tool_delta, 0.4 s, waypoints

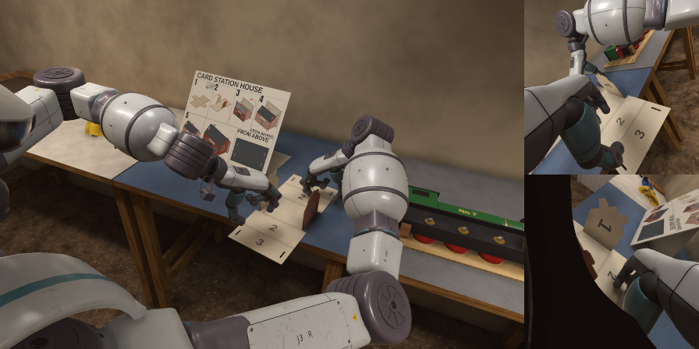R 200 597 769, 8 100 -4, -87 9 49, 39, tips 22 17 145, 22 99 147, 8 54 93. L -5 544 621, 13 99 8, -90 15 -42, 39, tips 22 -17 145, 22 -99 146, 8 -54 93. Base. Camera 615, 1 56 83, 100 -2 0

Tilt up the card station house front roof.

R500501509502500500504t500500500i499506501m501500500 L532504518505495467501t500501500i500500500m500500500 B500500500
